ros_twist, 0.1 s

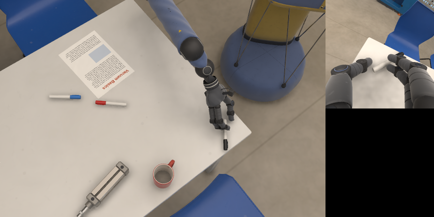R 757 -329 32, 52 51 -68, 84 -47 29, 39, tips 0 -32 176, 15 30 178, -15 30 178. Camera 1332 -573 1421, -39 -2 -92, -13 99 3

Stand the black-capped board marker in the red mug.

twist: {linear: {x: 0.000, y: 0.002, z: -0.024}, angular: {x: 0.00, y: 0.00, z: 0.00}}
gripper: {position: 0.040}
thumb: {thumb_x: 0.000, thumb_y: 0.000, thumb_z: 0.000}
index: {index_x: 0.000, index_y: 0.000, index_z: 0.000}
middle: {middle_x: 0.000, middle_y: 0.000, middle_z: 0.000}
